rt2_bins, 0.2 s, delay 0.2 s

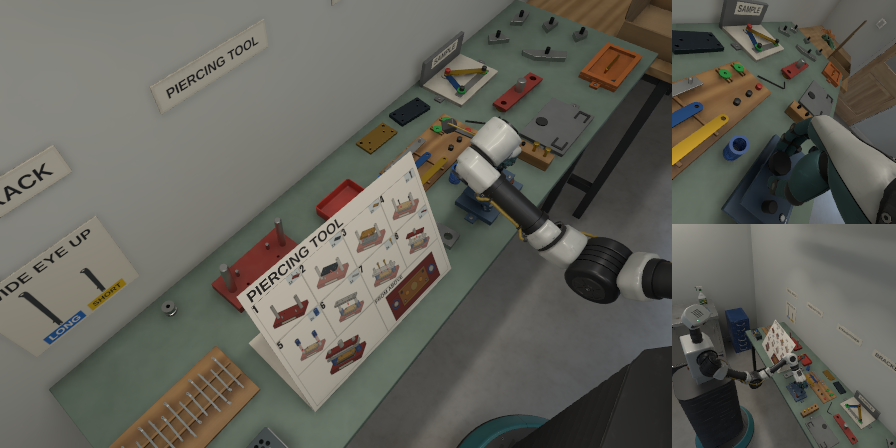R 557 -401 74, 1 0 -100, 6 -100 0, 36, tips 15 21 124, 24 73 125, 6 72 125, -10 40 66, -21 39 60. Base. Camera 397 401 917, 35 -46 -82, -82 -58 -2

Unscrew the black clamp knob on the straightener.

0 128 127 129 127 127 144 187 128 128 128 127 129 128 128 128 128 128 128 128 128 128 128 128 128 128
